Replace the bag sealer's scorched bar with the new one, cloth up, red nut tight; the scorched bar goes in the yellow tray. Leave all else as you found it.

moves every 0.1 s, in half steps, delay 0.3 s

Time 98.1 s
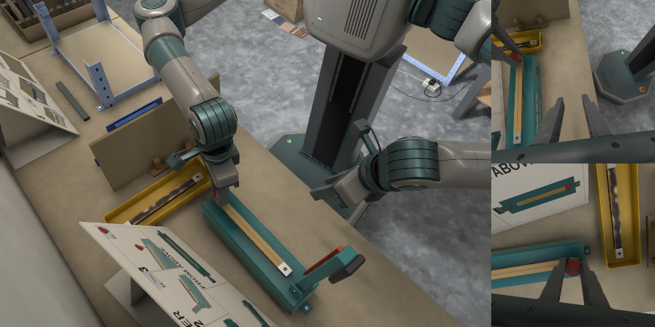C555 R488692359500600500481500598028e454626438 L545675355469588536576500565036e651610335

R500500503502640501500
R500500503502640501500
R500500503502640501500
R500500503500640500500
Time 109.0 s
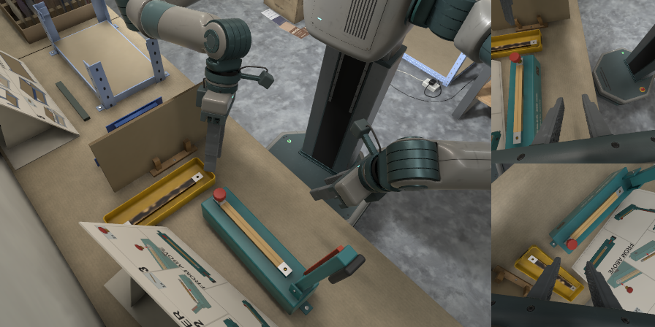C555 R484666368486590459486457411050e439627457 L545675355469588536576500565036e651610335

hold
hold
hold
hold
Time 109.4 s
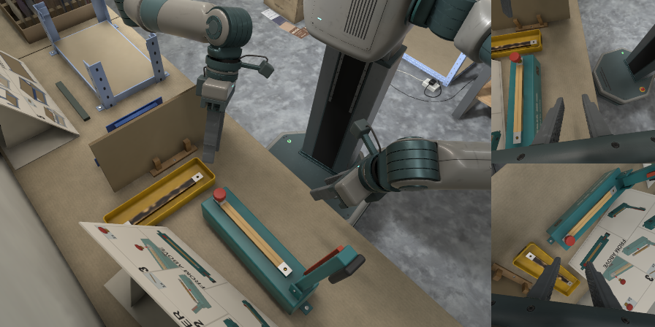C555 R484664369485588456487454412050e438627459 L545675355469588536576500565036e651610335

hold
hold
hold
hold
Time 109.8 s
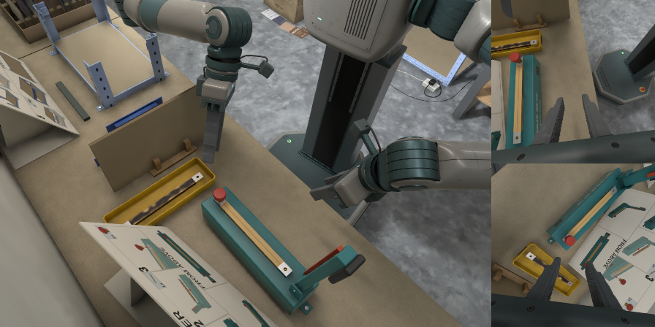C555 R484664369485589456487454412050e438627459 L545675355469588536576500565036e651610335

hold
hold
hold
hold
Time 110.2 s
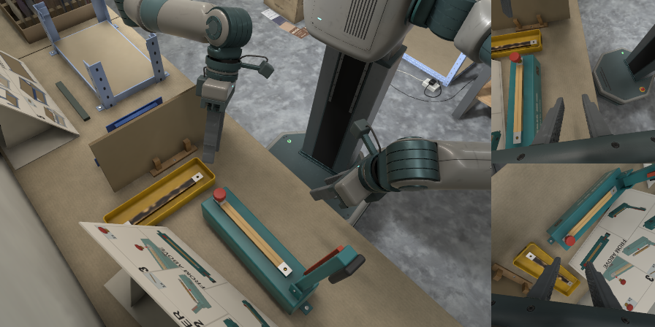C555 R484664369485589456487454412050e438627459 L545675355469588536576500565036e651610335

done
